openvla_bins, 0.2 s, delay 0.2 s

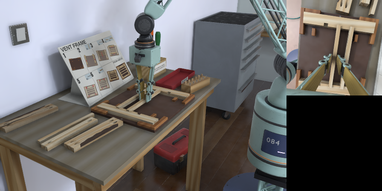R 9 2 1422, 1 91 41, -84 -21 50, 23. Camera 627, -1 -91 -40

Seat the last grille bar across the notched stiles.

101 122 111 128 129 129 33
